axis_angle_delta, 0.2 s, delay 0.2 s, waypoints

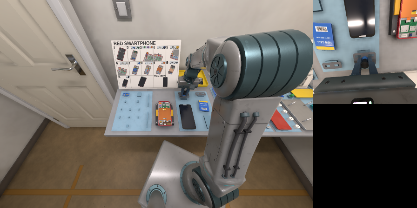R 469 214 40, 0 0 -100, -44 90 1, 19. Base. Head 26 55. Camera -11 182 553, 52 25 -82, 44 -90 0

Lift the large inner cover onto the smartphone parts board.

position: 0.2 -0.1 -1.4; rotation: 0.97 0.25 0.06 0.6; gripper: 0.0
base: 0.0 0.0 0.0
